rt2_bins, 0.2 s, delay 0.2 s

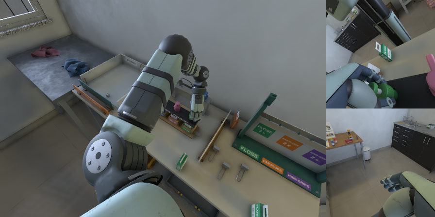R 469 -373 1324, 63 -26 -73, -57 -79 -21, 81, tips 13 -10 103, 18 89 104, 3 90 105, -11 90 102. L 442 356 948, -3 3 -100, 57 82 1, 23, tips 13 -21 104, 17 -56 105, 3 -57 105, -10 -51 102. Base. Head 58 50. Camera 97 66 1515, 34 55 -77, 85 -53 0

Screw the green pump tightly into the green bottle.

0 128 128 128 128 128 128 0 128 128 128 128 128 128 128 128 128 128 128 128 129 128 128 129 129 131 229 128 137 131 128 123 129 128 125 129 128 128 128 128 128 128 128 128
